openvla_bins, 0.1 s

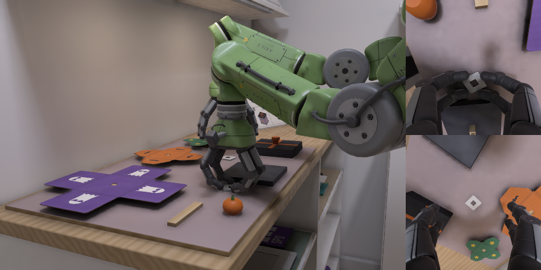R 66 -9 1016, 3 98 21, -99 6 -15, 126, tips 19 -71 147, 18 71 147, -18 71 147, -18 -71 147. L 61 112 782, 2 98 18, -83 -9 55, 17, tips 18 18 131, 18 -15 131, -18 -15 131, -18 15 132. Base. Camera 1124, -2 -98 -18

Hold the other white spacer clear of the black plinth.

128 128 128 128 128 128 255 128 128 128 128 128 128 128 128 128 128 128 128 128 126 128 128 128 128 4 128 128 128 128 128 128 128 128 128 128 128 128 128 128 128
